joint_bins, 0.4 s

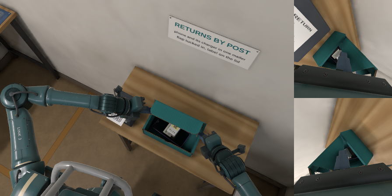R joints 113 77 -116 126 -91 39 -85, 455 -213 119, 51 50 -70, -49 -50 -71, 0. L joints 105 40 -107 115 -101 37 -64, 479 17 121, 38 -59 -71, 38 -60 71, 0. Torso joints 309. Base. Camera 166 -141 1055, 35 19 -92, 38 -93 -4

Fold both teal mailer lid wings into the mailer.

128 126 115 130 123 127 125 0 122 126 123 130 126 129 123 0 128 128 128 128
